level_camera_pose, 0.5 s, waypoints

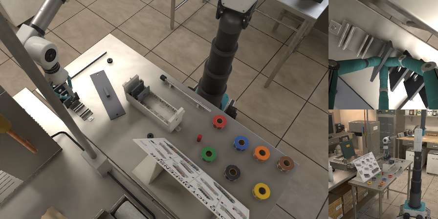R -396 940 573, 0 100 0, -76 0 65, 2, tips 0 -10 199, 5 4 199, -5 4 199. Base. Camera 998, 1 88 48, 100 -1 0
R401735393500600500424500565002t500500500i500500500m500500500 B500500500

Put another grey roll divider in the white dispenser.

R402723393500600500424500565000t500509497i490494496m509493496
